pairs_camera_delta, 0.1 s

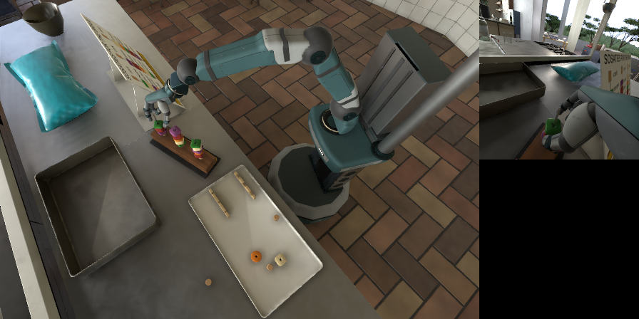R -289 -136 831, -17 76 63, -90 -38 20, 31, tips 15 15 124, 15 78 126, 6 44 74. Camera 810, -1 -44 -90

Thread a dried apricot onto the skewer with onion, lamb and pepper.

position x=+2 y=-15 z=-22 grip=+1 thumb thumb_x=+0 thumb_y=+0 thumb_z=+0 index index_x=+0 index_y=+0 index_z=+0 middle middle_x=+0 middle_y=+0 middle_z=+0
